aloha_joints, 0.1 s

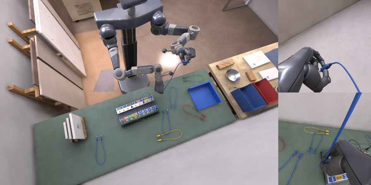R joints -2 75 -78 74 33 -86 107, 574 101 1079, 14 30 -94, 89 -46 -2, 0, tips 15 39 124, 16 56 125, 7 45 63, -10 43 56, -22 41 51. L joints 56 91 -74 111 -31 -47 110, 584 174 1502, 98 -20 0, -1 -7 -100, 0, tips 19 -35 106, 19 -56 107, 6 -45 63, -10 -43 56, -22 -42 50. Torso joints 694. Base. Camera 875 -243 2131, -32 13 -94, 34 94 1
[0.972, 1.587, -1.285, 1.931, -0.533, -0.821, 1.914, 0.01, 0.019, -0.035, 0.106, 0.019, -0.056, 0.107, 0.006, -0.045, 0.063, -0.010, -0.043, 0.056, -0.022, -0.042, 0.050, -0.042, 1.308, -1.369, 1.286, 0.579, -1.506, 1.859, 0.00, 0.015, 0.039, 0.124, 0.016, 0.056, 0.125, 0.007, 0.045, 0.063, -0.010, 0.043, 0.056, -0.022, 0.041, 0.051, 0.694, 0.000, 0.000, 0.000]

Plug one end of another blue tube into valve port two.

[0.964, 1.587, -1.286, 1.933, -0.531, -0.828, 1.909, 0.00, 0.022, -0.050, 0.098, 0.022, -0.042, 0.097, 0.006, -0.044, 0.063, -0.010, -0.042, 0.056, -0.021, -0.042, 0.051, -0.035, 1.310, -1.367, 1.287, 0.581, -1.505, 1.853, 0.00, 0.016, 0.050, 0.120, 0.018, 0.044, 0.121, 0.007, 0.045, 0.063, -0.010, 0.043, 0.055, -0.021, 0.041, 0.052, 0.694, 0.000, 0.000, 0.000]
